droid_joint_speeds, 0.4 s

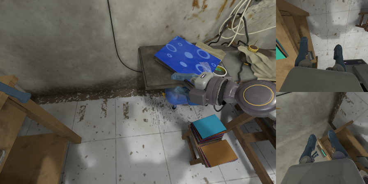R joints 155 49 49 111 26 -16 39, 462 -135 840, 65 59 -48, -37 -31 -88, 32. L joints 166 7 -13 69 -27 -88 -5, 413 291 890, 14 -4 -99, -30 -96 0, 72. Torso joints 93. Base. Head -3 54. Camera 233 -4 1126, 58 -3 -81, -5 -100 0

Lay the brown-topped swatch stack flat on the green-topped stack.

[0.00, -0.01, 0.00, 0.00, 0.00, 0.00, 0.00, 0.55, 0.00, 0.00, 0.00, -0.01, 0.00, 0.00, 0.00, 0.00, 0.000, -0.003, -0.052, -0.456, 0.00, 0.00]
